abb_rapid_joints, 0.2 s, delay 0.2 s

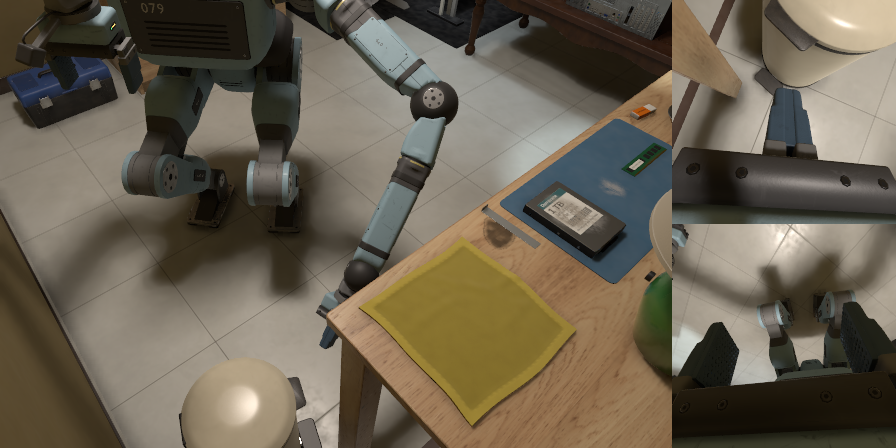R joints 114 8 -91 76 -67 98 -111, 589 36 1012, 0 0 -100, 0 -100 0, 94. L joints 62 48 -105 71 103 -7 -23, 688 394 423, 59 -37 -72, -52 -86 1, 0. Torso joints 32. Camera 1225 455 1445, -66 -6 -75, -9 100 1
T_ROB_R: MoveAbsJ [114.3,8.4,-90.8,76.1,-67.2,98.3,-110.7], vmax, fine, tool0;
T_ROB_R: g_MoveTo 94.0;
T_ROB_L: MoveAbsJ [61.7,48.3,-104.7,71.1,103.0,-6.7,-22.7], vmax, fine, tool0;
T_ROB_L: g_MoveTo 0.0;
Set_torso [32.2];

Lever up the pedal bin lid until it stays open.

T_ROB_L: MoveAbsJ [53.8,45.0,-93.5,64.5,107.0,-9.4,-34.0], vmax, fine, tool0;
